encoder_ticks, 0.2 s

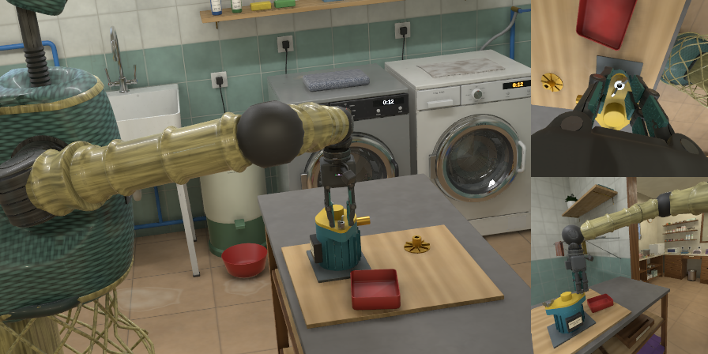R joints 105 19 70 102 101 73 167, 683 84 176, 0 0 -100, -100 -2 0, 32. Torso joints 734. Camera 630 -1586 934, -7 93 -36, 100 4 -9
3244,2269,2848,3213,3201,2878,3953,32,734

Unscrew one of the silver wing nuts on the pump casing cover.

3243,2270,2848,3213,3201,2878,3947,0,734
